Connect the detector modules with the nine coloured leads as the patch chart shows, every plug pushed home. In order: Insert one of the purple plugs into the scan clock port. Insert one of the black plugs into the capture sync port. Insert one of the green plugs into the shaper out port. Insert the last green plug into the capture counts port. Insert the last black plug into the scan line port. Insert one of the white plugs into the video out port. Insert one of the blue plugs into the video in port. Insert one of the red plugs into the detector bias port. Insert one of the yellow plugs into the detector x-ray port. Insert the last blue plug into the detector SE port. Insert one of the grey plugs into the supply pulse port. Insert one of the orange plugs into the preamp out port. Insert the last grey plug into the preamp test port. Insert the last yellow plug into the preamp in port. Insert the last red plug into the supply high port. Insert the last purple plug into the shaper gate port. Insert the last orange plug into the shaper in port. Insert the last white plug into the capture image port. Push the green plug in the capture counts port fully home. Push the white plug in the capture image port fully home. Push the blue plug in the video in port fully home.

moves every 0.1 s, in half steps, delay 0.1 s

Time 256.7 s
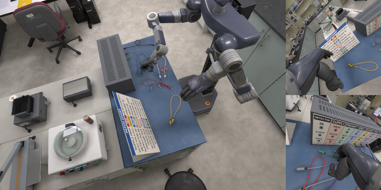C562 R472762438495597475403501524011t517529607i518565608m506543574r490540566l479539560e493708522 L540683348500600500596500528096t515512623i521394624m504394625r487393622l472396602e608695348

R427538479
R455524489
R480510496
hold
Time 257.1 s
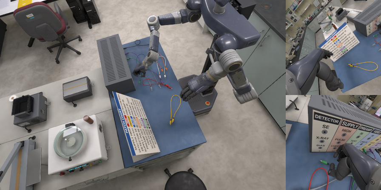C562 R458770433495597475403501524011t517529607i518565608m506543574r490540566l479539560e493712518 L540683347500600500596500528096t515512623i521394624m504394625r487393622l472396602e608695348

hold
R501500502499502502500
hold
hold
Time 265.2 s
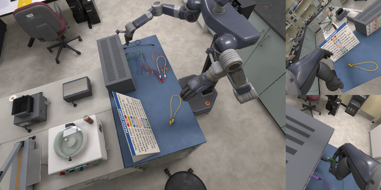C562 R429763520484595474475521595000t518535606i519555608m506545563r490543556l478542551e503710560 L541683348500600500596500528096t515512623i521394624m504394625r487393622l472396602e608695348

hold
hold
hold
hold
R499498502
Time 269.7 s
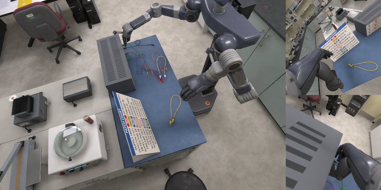C562 R424761518484595475475521595011t517528606i517566608m506543574r490541564l478540557e500709555 L540683348500600500596500528096t515512623i521394624m504394625r487393622l472396602e608695348

R538460511500484500500r500500502l500500501
R546464513502466501500r500499501
R550474514503448503500r500499501l501500501e542490564
R549488512503436503500e553496569
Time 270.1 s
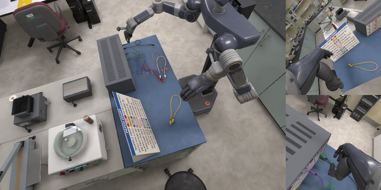C562 R433754520488596473458520588011t517529606i517565608m506543574r490541566l478539559e505707564 L541683348500600500596500528096t515512623i521394624m504394625r487393622l472396602e608695348

R547498511503430503500e556504564
R545504511503428503500e561510561
R545504511501426504500e565514556
R545504511501426504500
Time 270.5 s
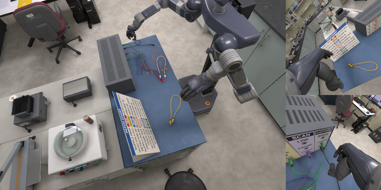C562 R443754523500596473418516555011t517529606i517565608m506543574r490540566l479539559e517707578 L541683348500600500596500528096t515512623i521394624m504394625r487393622l472396602e608695348

R545502511500428506500
R543504510498428506500
R543506510498426506500e555524526
R545512509498426506500
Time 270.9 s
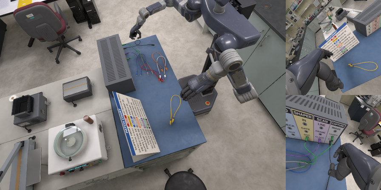C562 R453755525511596476401512503011t517529606i517565608m506543574r490540566l479539559e532713588 L541683348500600500596500528096t515512623i521394624m504394625r487393622l472396602e608695348

R545516509498426506500
R543520508496426505500
R543524508497426503500
R545524509497426503500e504528493
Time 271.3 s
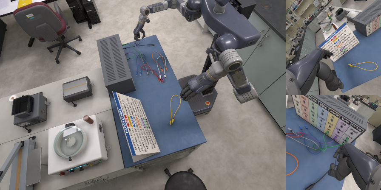C562 R463759527518597482414507450011t517529606i517565608m506543574r490540566l479539559e540720590 L541683348500600500596500528096t515512623i521394624m504394625r487393622l472396602e608695348

R545524509495426503500e496522491
R546524507493426502500e487518488
R546524507495428503500e481512488
R548524508496434501500e484512489
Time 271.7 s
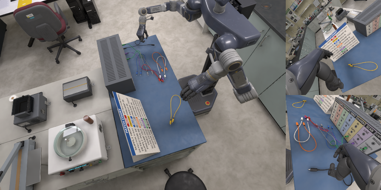C562 R473764529524597490454503412011t517529606i517565608m506543574r490540566l479539559e540725588 L540683348500600500596500528096t515512623i521394624m504394625r487393622l472396602e608695348

R550524508496446501500e491508493
R541520508498464499500e501510496
R529514506498480499500e504508499
R515506504
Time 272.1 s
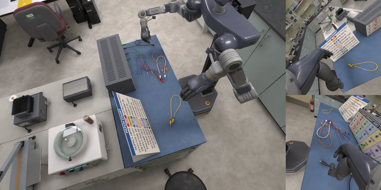C562 R482769530526597497487500401011t517529606i517565608m506543574r490540566l479539559e539728587 L540683348500600500596500528096t515512623i521394624m504394625r487393622l472396602e608695348

R506502502
hold
hold
R504514501502504501500
R508530500502510501500
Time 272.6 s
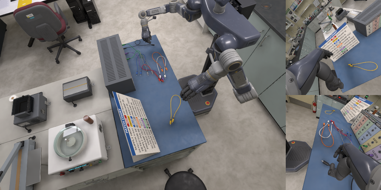C562 R483770531526597497489500401011t517529606i517565608m506543574r490540566l479539559e540728587 L540683348500600500596500528096t515512623i521394624m504394625r487393622l472396602e608695348

R513542499500512500500
R515548498500510500500
R513542499500506500500
R508532500
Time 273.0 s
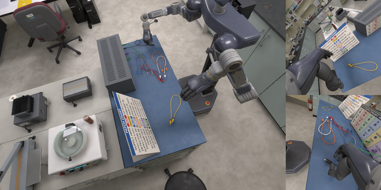C562 R485779530526596495481500402011t517529606i517565608m506543574r490540566l479539559e545734586 L541683348500600500596500528096t515512623i521394624m504394625r487393622l472396602e608695348

R506522500
R504512499e504500501
R502504501
hold
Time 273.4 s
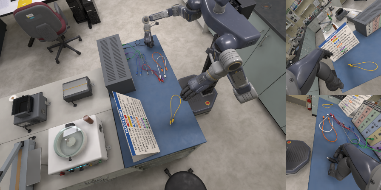C562 R486784530526596495480500402011t517529606i517565608m506543574r490540566l479539559e547736586 L540683348500600500596500528096t515512623i521394624m504394625r487393622l472396602e608695348

hold
Rt500504500i500496500
Rt500505500i500495500
hold
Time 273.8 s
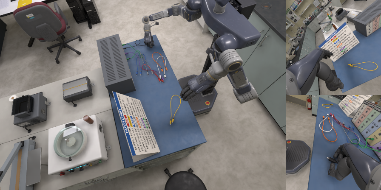C562 R486784530526597495480500402008t517530606i518564608m506543574r490540566l479539559e546736586 L541683348500600500596500528096t515512623i521394624m504394625r487393622l472396602e608695348

Ri501495500
Ri501495500
Rt500501500i501495500
Rt500498500i500499500
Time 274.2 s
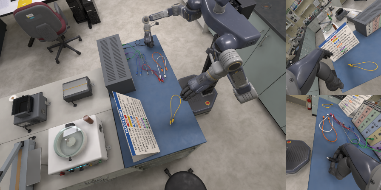C562 R486784530526597495480500402002t517533606i519558608m506543574r490540566l479539559e546736586 L541683348500600500596500528096t515512623i521394624m504394625r487393622l472396602e608695348

Rt501505497i501495497m500500499r500500499l500500499
Rt502513494i502489493m500500497r500500497l500500497
Rt502517491i503485490
Rm500500497r500500497
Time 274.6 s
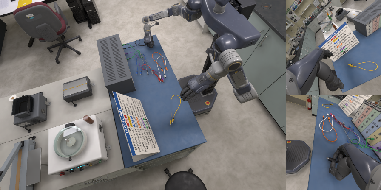C562 R486784530526596495480500402000t518535605i519556607m506544572r490540564l479539557e546736586 L540683348500600500596500528096t515512623i521394624m504394625r487393622l472396602e608695348

R502500501t501513494i502488494m500500497r500500497l501501498
Rt501508497i502492497m500500497l501501498
Rt500506497i501493497m500500497r500500497l500501498
Rt501509496i501491496m500500497r500500497l500500498
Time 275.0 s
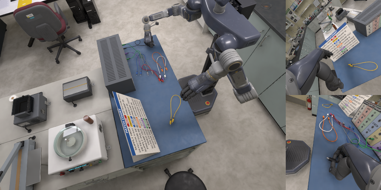C562 R486784530526597495480500402000t518535606i520556607m507544569r490540561l479540555e546736586 L541683348500600500596500528096t515512623i521394624m504394625r487393622l472396602e608695348

Rt501511495i501489494m500500497l500500498
R502498501t502513493i503487492m500500497r500501497l500501498
R502488501t502515492i503486491m500500497l500501498
R500470500500502500500t502513493i503488493m500501498
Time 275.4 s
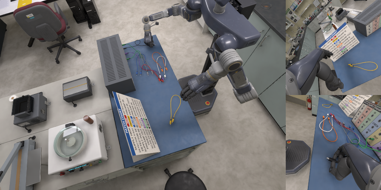C562 R486784530526596495480500402000t517535605i519556607m507544565r490541558l479541552e546736586 L540683348500600500596500528096t515512623i521394624m504394625r487393622l472396602e608695348

R496448499502506501500t501508496i501492496m500501498r499501499l500501498
R493432496502516501500t501507497i501493497l500501499e496470513
R484426489502530501500m500501499r499501499e500468515
R475434486502544499500r500502499e505476512
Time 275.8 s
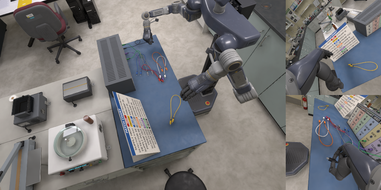C562 R485772529525597494471502404001t517535606i519556608m507545562r490542556l478542550e546732588 L540683348500600500596500528096t515512623i521394624m504394625r487393622l472396602e608695348

R471454485502558499500e511480512
R469472485504568499500
R470482483503570497500t501508496i502492495
R470484483503570497500t501509496i502491495
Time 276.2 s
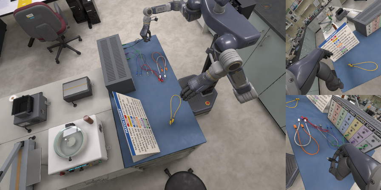C562 R478763525522597486432505426001t517535606i518556608m507545562r490543555l478542550e548727590 L540683348500600500596500528096t515512623i521394624m504394625r487393622l472396602e608695348

R470486483503572497500t501511495i502490494e494474507
R470488483501572496500t502512493i502488492
R471488483502572494500t502514492i502486491
R472486482502572494500t502516491i503485490
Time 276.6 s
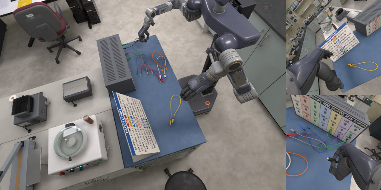C562 R470760521515596478404509472000t517535606i519556607m507545562r490543555l478542550e547722592 L541683348500600500596500528096t515512623i521394624m504394625r487393622l472396602e608695348

R470486481499572496500t503517490i503484489
R470486481499572496500e434480477
R470486481499574496500e424476468
R470486481497574495500e422482459
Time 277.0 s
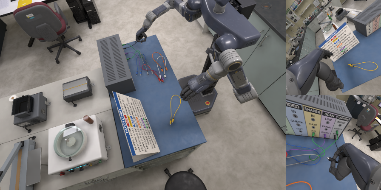C562 R463757517506596472404513525000t518535605i519556607m507545562r490543555l478542550e535718588 L540683348500600500596500528096t515512623i521394624m504394625r487393622l472396602e608695348

R472486482497572495500e421486448
R472488482497572495500e422488440
R470488481497572497500e427492435
R471486479497568497500e433492431
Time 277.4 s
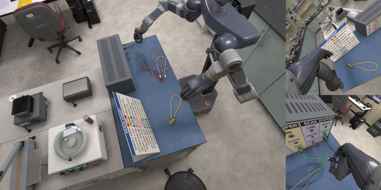C562 R456754512493595471432517571000t518535605i519556607m507545562r490543555l478542550e518715577 L540683348500600500596500528096t515512623i521394624m504394625r487393622l472396602e608695348

R471486479497562497500e442480435
R471486479496552499500e452460444
R473488484498534499500e467464457
R482492491500518500500e481474474
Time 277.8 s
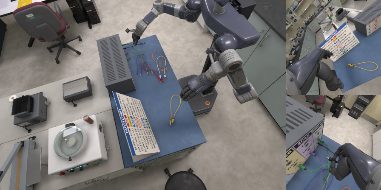C562 R448751508482595473468520593000t518535605i519556607m507545562r490543555l478542550e505710564 L540683348500600500596500528096t515512623i521394624m504394625r487393622l472396602e608695348

R493496496t502514493i503487492
Rt501509496i502491495
Rt501507497i502493496
hold
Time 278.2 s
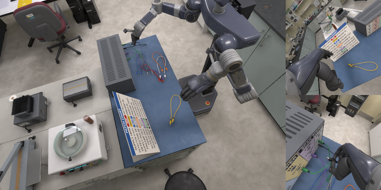C562 R446751507481595475473520594001t518535606i519556608m507545562r490543555l478542550e503706560 L541683348500600500596500528096t515512623i521394624m504394625r487393622l472396602e608695348

Ri501493496
hold
hold
R492500500498502499500
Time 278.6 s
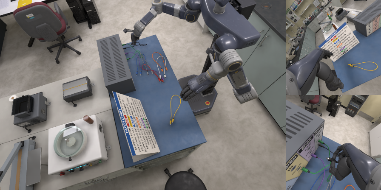C562 R446751507481595474473520594001t518535606i520556608m507545562r490543555l478542550e503706560 L540683348500600500596500528096t515512623i521394624m504394625r487393622l472396602e608695348

R476500495499506496500
R461500491502508492500
R451500488505508491500
R455500489502508492500
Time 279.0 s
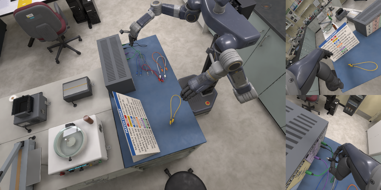C562 R440751505484596476478520595001t518535606i520556608m507545562r490543555l478542550e500706555 L541683348500600500596500528096t515512623i521394624m504394625r487393622l472396602e608695348

R467500493501508496500t502510495i501490494
R484500497501504498500
R496498501t501507497i500493496
R501498502
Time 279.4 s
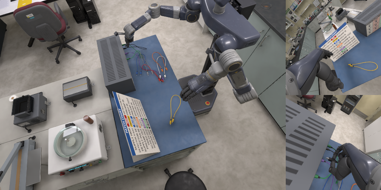C562 R434751503487597478483520596001t518535606i520556608m507545562r490543555l478542550e497705547 L540683347500600500596500528096t515512623i521394624m504394625r487393622l472396602e608695348

hold
hold
hold
hold
R494500500499494504500
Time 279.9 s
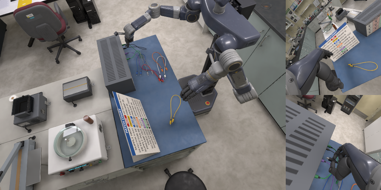C562 R434751503487597478482520596001t518535606i519556608m507545562r490543555l478542550e497705547 L540683348500600500596500528096t515512623i521394624m504394625r487393622l472396602e608695348

R486498498498488508500e501492504
R486498498e500490500
R488498499e495498488
R490500499
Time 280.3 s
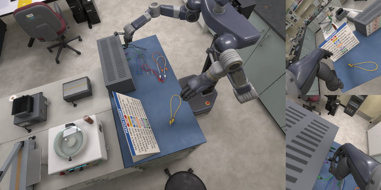C562 R431751503485596476477520595001t518535606i519556608m507545562r490543555l478542550e497704548 L541683348500600500596500528096t515512623i521394624m504394625r487393622l472396602e608695348

R490498499
R493498496
R493498496
R491498495t502509495i502491495
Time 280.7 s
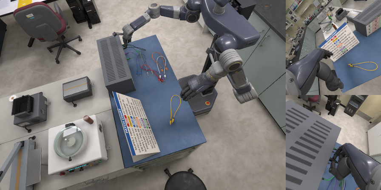C562 R429751502485596476477520595001t517535606i519556608m507545562r490543555l478542550e496704545 L541683348500600500596500528096t515512623i521394624m504394625r487393622l472396602e608695348

R490498493t502511494i502489493
R488500490t503513493i503488492
R488500490t503514493i503486491
R486500492t503515492i503485490
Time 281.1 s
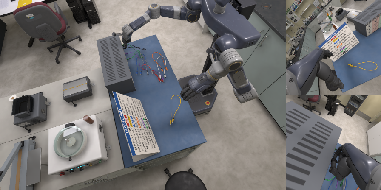C562 R428751501485596476477520595000t517536605i519556607m507545562r490543555l478542550e495704543 L541682348500600500596500528096t515512623i521394624m504394625r487393622l472396602e608695348

R484500491t504516492i504484490
hold
hold
R493498494
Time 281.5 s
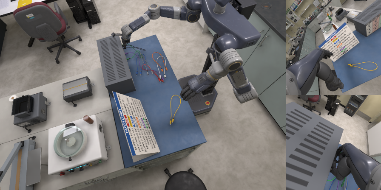C562 R427751501485596476478520595000t516536605i518557607m507545562r490543555l478542550e495704542 L541683348500600500596500528096t515512623i521394624m504394625r487393622l472396602e608695348

hold
hold
R502498501
R511500505
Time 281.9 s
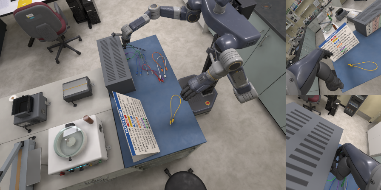C562 R427751501485596476477520595000t516536605i518557608m507545562r490543555l478542550e495704542 L541682348500600500596500528096t515512623i521394624m504394625r487393622l472396602e608695348

R511500505500498500500
R509498505t503514492i504485490
Rt502509495i503489493
hold
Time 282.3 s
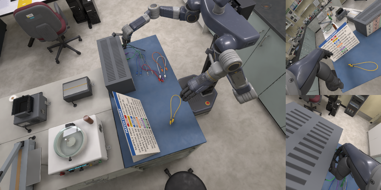C562 R427751501484596476476520595000t518536606i519556607m507545562r490543555l478542550e496704545 L540683347500600500596500528096t515512623i521394624m504394625r487393622l472396602e608695348

Rt501508496i502491495
Rt500503499i501497499
Rt499500500i500501500
Rt499498500i499502500
Rt500497499i499503499
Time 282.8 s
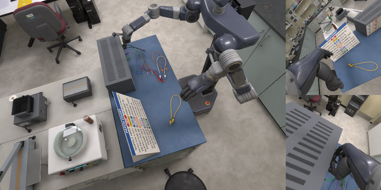C562 R428751502485596476476520595002t519534606i519557608m507545562r490543555l478542550e496704545 L540683348500600500596500528096t515512623i521394624m504394625r487393622l472396602e608695348

Rt500496499i499504499
Rt499494502i499507500m500499505r500498504l500498503
Rt499497501m500499506
Rm500500506r500498507l500499504
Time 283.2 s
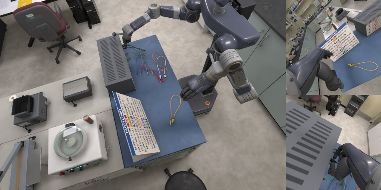C562 R428751502485596476476520595009t518530606i518562607m507545563r490543556l478542551e496704545 L541683348500600500596500528096t515512623i521394624m504394625r487393622l472396602e608695348

Rm500500506r500500504l500499503
Rm500500505r500500503l501498504
R507492504m500499505r500500502
R513482504r500500502l501499504
